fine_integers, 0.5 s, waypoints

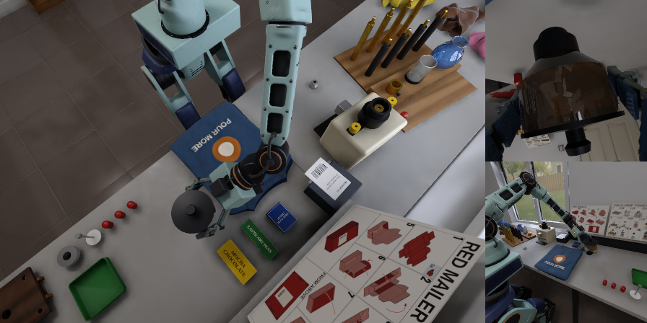R 478 -356 127, -22 -76 -61, 96 -28 0, 102. Base. Camera 651 -308 759, -29 22 -93, 68 73 -4
47833,-35602,12743,19427,14553,-9541,10181,0,0,0

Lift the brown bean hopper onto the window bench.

46120,-41764,7959,20468,13419,-10012,9261,-12,9,0
